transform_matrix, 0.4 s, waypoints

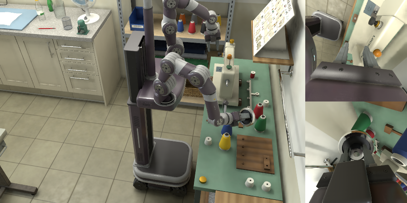R 519 -176 155, 73 57 -37, -58 24 -78, 40. L 299 250 327, 13 3 -99, 97 22 14, 44. Base. Camera 317 -1484 1418, -18 72 -67, 98 21 -4
right matrix: 0.357 -0.579 0.733 0.519 -0.785 0.239 0.572 -0.176 -0.507 -0.779 -0.369 0.155; gripper: 0.040
left matrix: -0.221 0.966 0.134 0.299 0.975 0.218 0.033 0.250 0.002 0.138 -0.990 0.327; gripper: 0.044
base: 0.000 0.000 0.000

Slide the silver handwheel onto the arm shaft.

right matrix: 0.748 -0.465 0.475 0.498 -0.494 0.090 0.865 -0.122 -0.445 -0.881 -0.162 0.177; gripper: 0.029
left matrix: -0.221 0.966 0.134 0.299 0.975 0.218 0.034 0.250 0.003 0.138 -0.990 0.327
